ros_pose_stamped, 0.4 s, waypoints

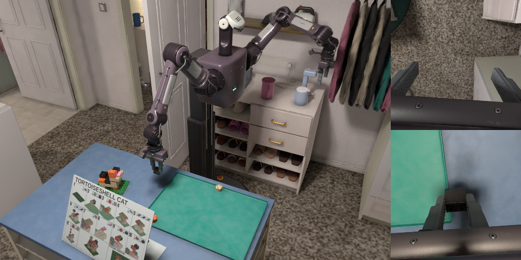R 23 -588 980, 0 0 -100, -99 -13 0, 30. L 491 322 1198, 0 0 -100, 0 100 0, 110. Base. Camera 883 -1459 2036, -48 67 -57, 82 57 -3
right_pose: {position: {x: 0.0226, y: -0.5880, z: 0.9801}, orientation: {x: -0.753, y: 0.658, z: 0.001, w: 0.003}}
right_gripper: {position: 0.0303}
left_pose: {position: {x: 0.4913, y: 0.3222, z: 1.1977}, orientation: {x: -0.001, y: -1.000, z: 0.001, w: 0.000}}
left_gripper: {position: 0.1100}
base: {forward: 0.0000, left: 0.0000, turn_left: 0.000}

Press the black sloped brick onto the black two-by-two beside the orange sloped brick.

right_pose: {position: {x: -0.1235, y: -0.6559, z: 1.0085}, orientation: {x: -0.817, y: 0.577, z: -0.002, w: -0.002}}
right_gripper: {position: 0.0002}
left_pose: {position: {x: 0.4910, y: 0.3224, z: 1.1981}, orientation: {x: 0.000, y: -1.000, z: 0.001, w: 0.000}}
